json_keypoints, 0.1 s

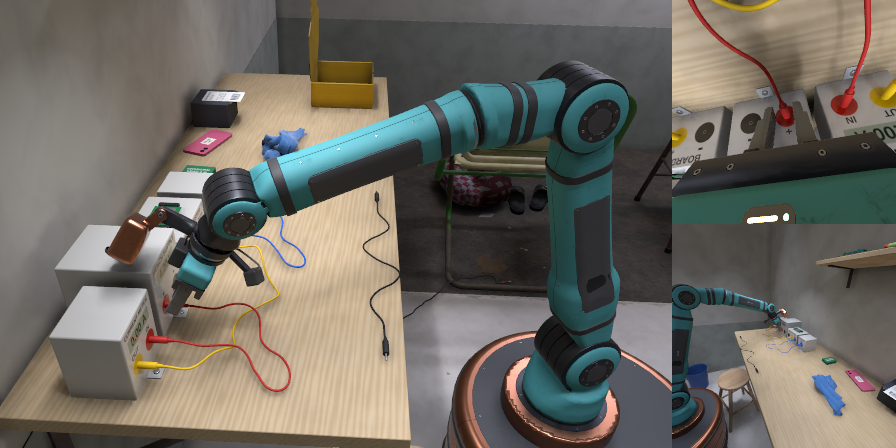R 784 371 55, 49 10 -86, -21 98 0, 25. Camera 352 983 675, 21 -81 -55, -96 -26 1
{"arm": {"points": [724.4, 358.6, 158.9, 788.3, 349.0, 55.3, 778.8, 393.2, 55.2]}}

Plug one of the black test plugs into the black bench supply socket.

{"arm": {"points": [718.2, 357.6, 172.4, 782.1, 348.0, 68.9, 772.6, 392.2, 68.7]}}
